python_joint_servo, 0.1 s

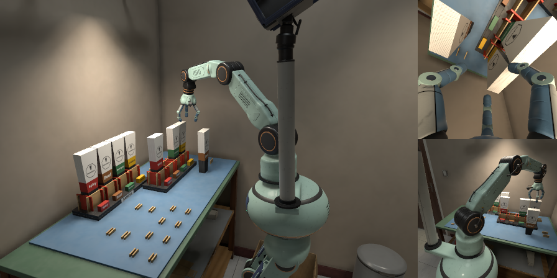R joints 34 40 57 1 70 -35, 540 -376 330, 10 -11 -99, 100 1 10, 84, tips 0 -50 147, 43 25 147, -43 25 147. Torso joints 303. Base. Camera -100 1114 693, 31 -91 -29, -95 -32 1
arm.servo_j([0.601, 0.690, 1.003, 0.021, 1.218, -0.607])
arm.gripper.move(0.084)
arm.move_thumb(0.000, -0.050, 0.147)
arm.move_index(0.043, 0.025, 0.147)
arm.move_middle(-0.043, 0.025, 0.147)
torso.move(0.303)
base.move(0.000, 0.000, 0.000)

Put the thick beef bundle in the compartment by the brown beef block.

arm.servo_j([0.647, 0.605, 1.184, 0.049, 1.210, -0.656])
arm.move_index(0.044, 0.025, 0.147)
arm.move_middle(-0.044, 0.025, 0.147)
